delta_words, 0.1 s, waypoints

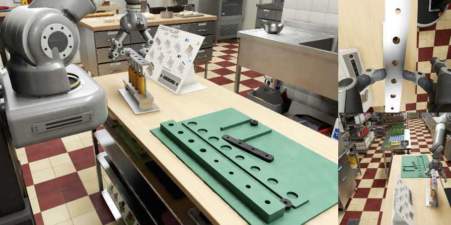R -149 318 1227, -3 100 -1, -92 -3 -38, 35, tips 0 -31 159, 30 95 176, 0 28 161, -30 94 176. Base. Camera 1375, 0 44 90, 100 0 0

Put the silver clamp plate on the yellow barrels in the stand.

R right 4 down 3 away 1 tipaway 1 tipright 1 close 14t500515493i500500500m500477488r500500500 B500500501
